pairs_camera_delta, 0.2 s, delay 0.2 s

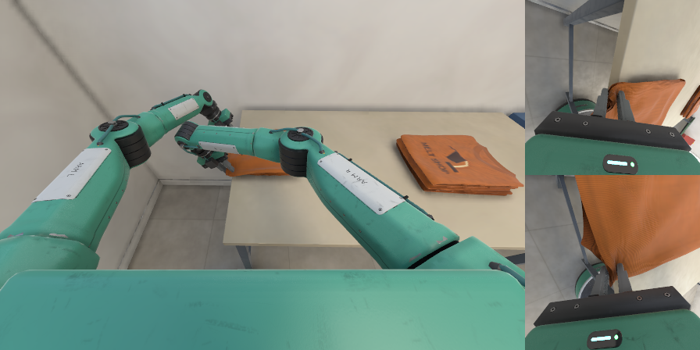R -138 -21 721, 49 52 70, 87 -31 -38, 17. L -137 -197 855, 55 50 67, 83 -34 -44, 18. Base. Head 0 53. Camera 576, 0 -60 -80

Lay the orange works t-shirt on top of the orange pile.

R: position x=+7 y=-2 z=-2 rotation rx=-0.5 ry=+0.1 rz=-0.1 grip=-11 | L: position x=+7 y=-2 z=-2 rotation rx=+0.4 ry=-0.1 rz=+0.1 grip=-11 | base forward=+0 left=+0 turn_left=+0.0 | head pan=+0.0 tilt=-0.1
